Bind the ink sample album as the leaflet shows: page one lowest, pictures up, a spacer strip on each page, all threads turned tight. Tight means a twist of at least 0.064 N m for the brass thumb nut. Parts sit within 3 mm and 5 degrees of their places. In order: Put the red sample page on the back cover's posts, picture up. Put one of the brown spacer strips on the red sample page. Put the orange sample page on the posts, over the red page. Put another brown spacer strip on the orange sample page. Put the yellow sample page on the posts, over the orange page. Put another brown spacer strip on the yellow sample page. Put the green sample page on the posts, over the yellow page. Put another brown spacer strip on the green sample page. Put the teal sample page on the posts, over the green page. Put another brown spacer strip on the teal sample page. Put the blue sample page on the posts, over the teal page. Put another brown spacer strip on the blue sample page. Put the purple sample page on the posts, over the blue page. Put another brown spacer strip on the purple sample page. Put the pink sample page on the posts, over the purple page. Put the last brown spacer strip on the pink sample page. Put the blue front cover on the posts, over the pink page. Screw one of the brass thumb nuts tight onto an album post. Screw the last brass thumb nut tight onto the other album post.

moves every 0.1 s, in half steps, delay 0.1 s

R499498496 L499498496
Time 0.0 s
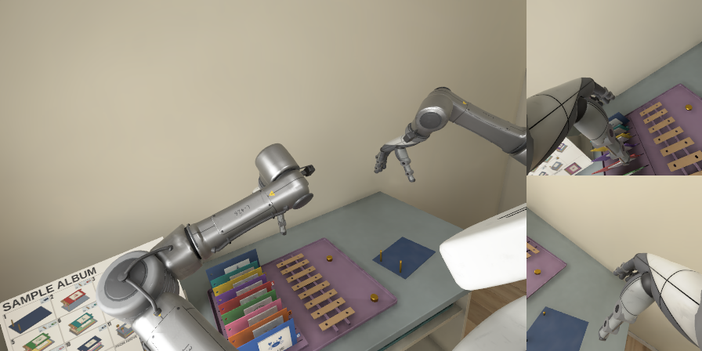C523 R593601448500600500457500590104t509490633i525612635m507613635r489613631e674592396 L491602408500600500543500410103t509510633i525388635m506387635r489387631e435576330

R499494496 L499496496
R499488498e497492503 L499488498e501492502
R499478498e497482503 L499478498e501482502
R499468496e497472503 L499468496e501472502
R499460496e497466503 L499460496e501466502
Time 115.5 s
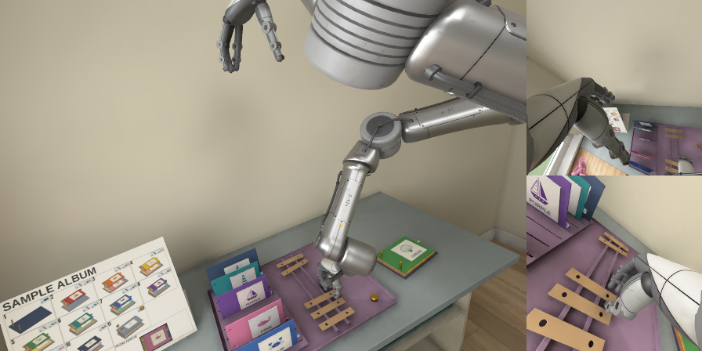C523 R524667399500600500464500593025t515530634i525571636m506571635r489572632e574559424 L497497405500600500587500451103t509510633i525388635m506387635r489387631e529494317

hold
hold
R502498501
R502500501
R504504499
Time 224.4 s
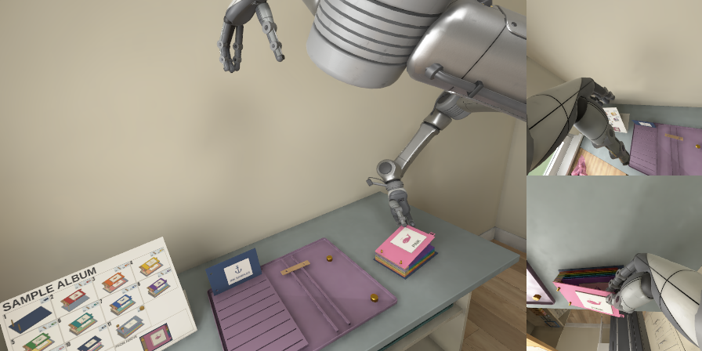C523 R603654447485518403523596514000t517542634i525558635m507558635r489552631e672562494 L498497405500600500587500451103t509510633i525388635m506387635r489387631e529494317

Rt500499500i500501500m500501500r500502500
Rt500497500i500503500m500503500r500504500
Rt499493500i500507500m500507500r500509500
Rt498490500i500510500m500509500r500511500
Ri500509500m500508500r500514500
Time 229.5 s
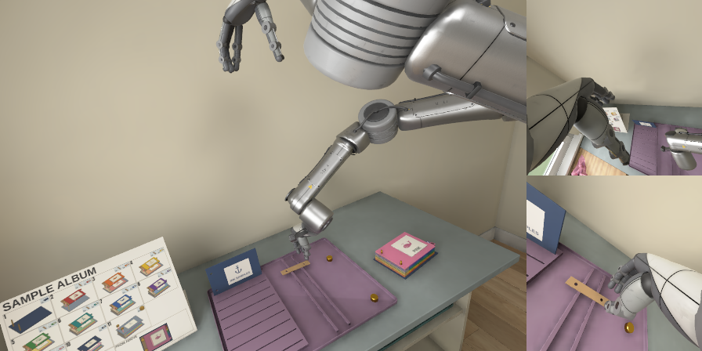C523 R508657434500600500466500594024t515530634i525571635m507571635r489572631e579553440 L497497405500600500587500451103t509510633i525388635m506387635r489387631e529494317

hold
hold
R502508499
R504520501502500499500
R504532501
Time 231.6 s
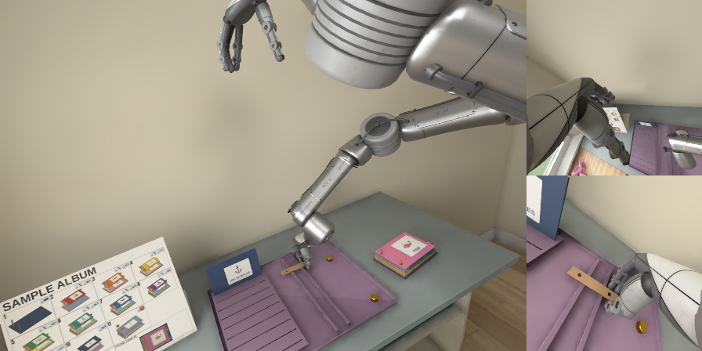C523 R509669435500600500466500594023t515531634i524571635m507570635r489572631e579562437 L498497405500600500587500451103t509510633i525388635m506387635r489387631e529494317

R502500501502500499500i500495500m500495500r500496500
Rt501506500i500495500m500495500r500496500
Rt500501500i500495500m500500499r500496500
Rt501509498i500498499m500498499r500494500
Rt502516495i499495497m500496498
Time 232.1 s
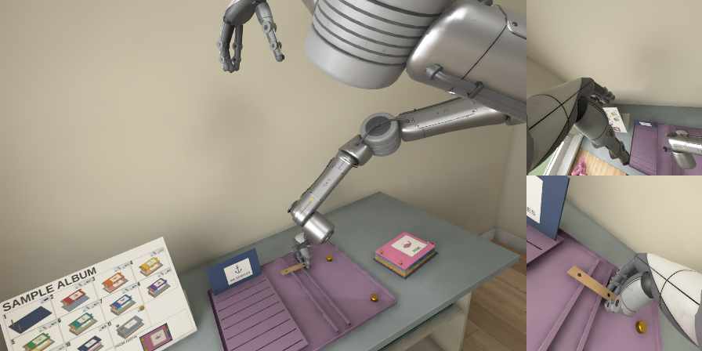C523 R509668435501600501466500594017t515531635i525565636m507565636r489565631e579562437 L498497405500600500587500451103t509510633i525388635m506387635r489387631e529494317

Rt503524492i498491496m500493497
Rt502522492
Rt502521493i499489497m499492497r500499500
R502498501t502520493
R502492501t502520494
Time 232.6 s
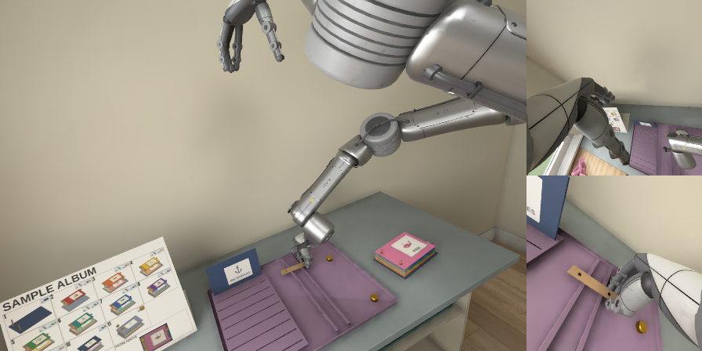C523 R509669435501600501466500594015t516534634i525565635m507566636r489560631e579562437 L498497405500600500587500451103t509510633i525388635m506387635r489387631e529494317

R502478501t502520494i498489496
R506462498t502520494
R513442494500504500500t502520494
R528432490500514500500t502520493
R553440483500528500500t502520493
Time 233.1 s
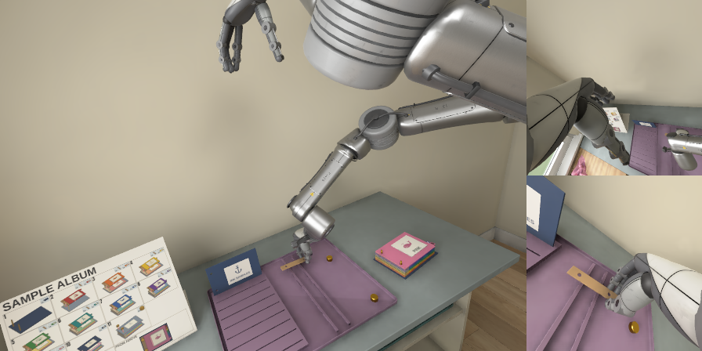C523 R510662435500600501466499594015t516534634i525565635m506565636r489559631e579556439 L497497405500600500587500451103t509510633i525388635m506387635r489387631e529494317

R578460474500542500500t501520493
R598476466499552498500t501520493
R610486462499558498500t501520493
R614490463499562498500t501520493
R614492461499562498500t501520493
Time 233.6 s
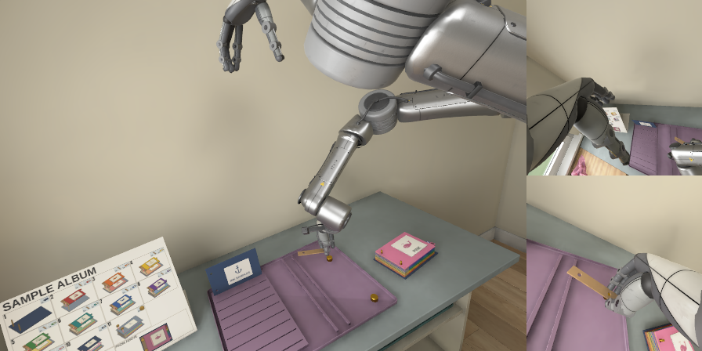C523 R530651428499600501504499600014t516535634i525565635m506566636r489559631e581546444 L498497405500600500587500451103t509510633i525388635m506387635r489387631e529494317

R614492461499562496500t501520494
R616490461499562496500t501520494e512512520
R614490461499560496500t501520493e515514523
R612490462501560496500t501520493e521520531
R610492462499560498500t501520493
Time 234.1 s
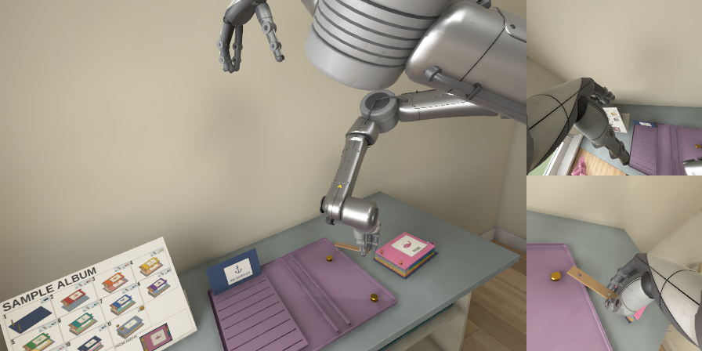C523 R560649418499600501556500583015t516534634i525565635m506565636r489559631e584548450 L498497405500600500587500451103t509510633i525388635m506387635r489387631e529494317

R603498467499554498500t501520493
R580508473499542496500t501520493
R553516481499528496500t501520493
R528520490499516498500t500519493
R511516495t500519493
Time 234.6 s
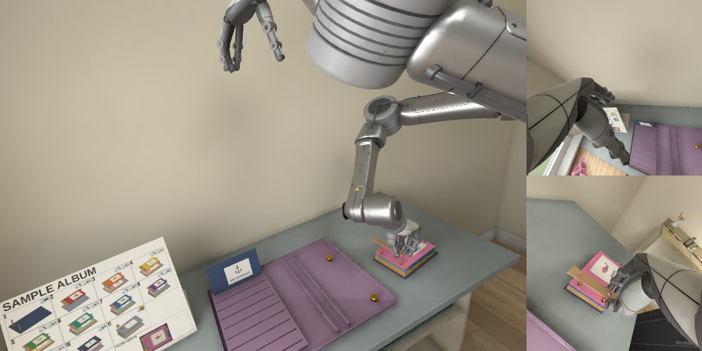C523 R582650411500600501585500552014t516535634i525565635m506566636r489559631e590554457 L498497405500600500587500451103t509510633i525388635m506387635r489387631e529494317

Rt500519494
R502502499t500520494
Rt500520494
Rt500520493
R502500499499500498500t500520493
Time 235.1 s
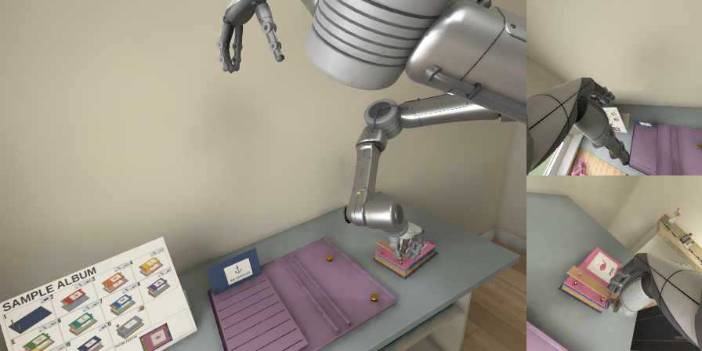C523 R584652411500600501587499550015t516534634i525565635m506565636r489559631e590557457 L498497405500600500587500451103t509510633i525388635m506387635r489387631e529494317

R502506499499500496500t500520493
R502514499500500494500t500519494
R502522499502500493500t500519494
R502524499502498493500t500519494
R502522499t500519493
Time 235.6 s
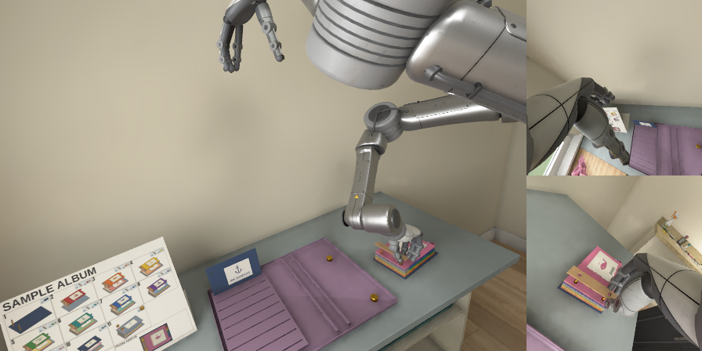C523 R584655411505600501586496550015t516534634i525565635m506565636r489559631e590560456 L498497405500600500587500451103t509510633i525388635m506387635r489387631e529494317

R502516499t500520493
R502510499t500519494
R502504499t500519494
Rt499519494
Rt499519494
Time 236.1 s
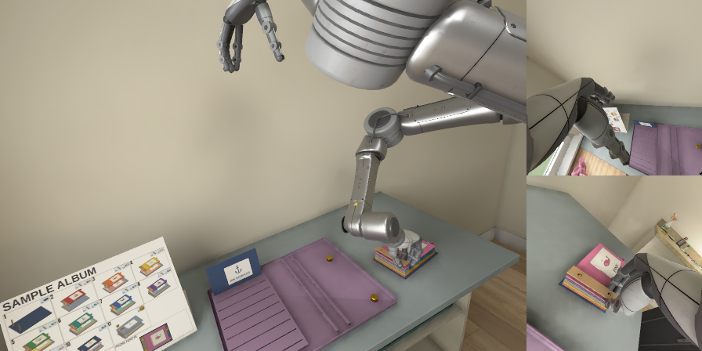C523 R584660411506600502586494551015t516534634i525565635m506565636r489559631e589563454 L498497405500600500587500451103t509510633i525388635m506387635r489387631e529494317

Rt499519494m500492496
Rt499519494
Rt499513497i499493498m500495498
Rt500503499i500498499m500499500
Rt500500499i500501500m500501500
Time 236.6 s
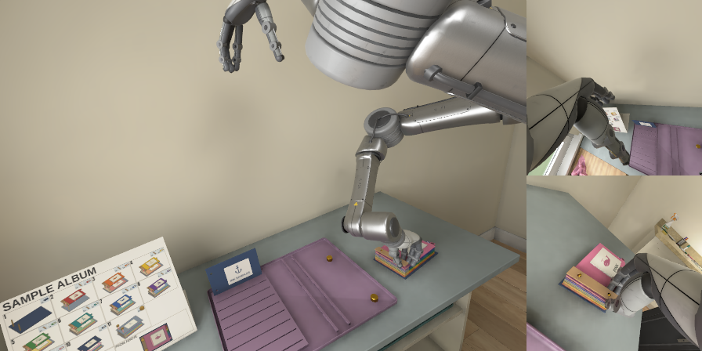C523 R584660411506600502586494551015t516533635i525565635m507565636r489559631e589563454 L498497405500600500587500451103t509510633i525388635m506387635r489387631e529494317

Rr500501500
Rt500500499i500501500m500501500r500502500
Rt500499500i500501500m500501500r500502500
Rt499497500i500504500m499504500r500504500
Rt499496501i500505500m500506500r500508500
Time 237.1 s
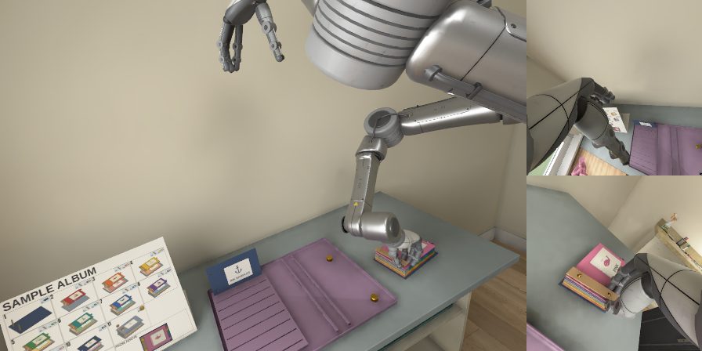C523 R584660411506600502586494551020t515531634i525567635m507567636r489561631e589563454 L498497405500600500587500451103t509510633i525388635m506387635r489387631e529494317

Rt500498500m500504500r500510500
Rr500508500
hold
hold
hold
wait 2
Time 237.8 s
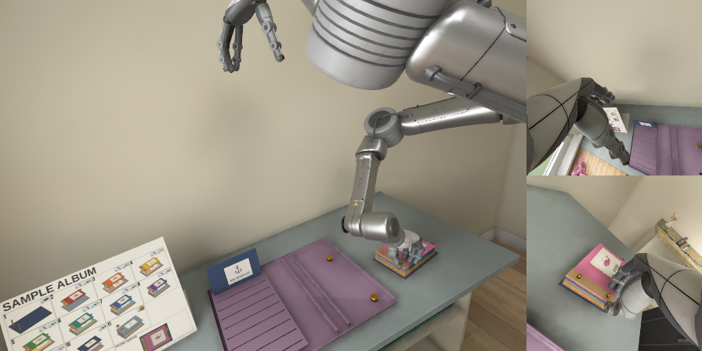C523 R584659411506600502586494551027t515529634i525572635m507572636r489573631e589563454 L498497405500600500587500451103t509510633i525388635m506387635r489387631e529494317

R502496499
R502490499
R502480499
R496468499500498500500
R478456502501492504500
R452452507503484510500
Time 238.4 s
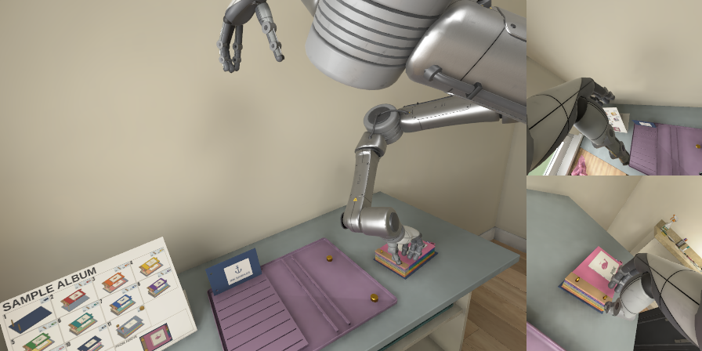C523 R583654411506600502585494552027t515529634i525572635m507572636r489573631e589560455 L498497405500600500587500451103t509510633i525388635m506387635r489387631e529494317

R423458514504472515500
R399464516505464519500
R387470518507460523500
R381472519507458525500
R381472521507456525500
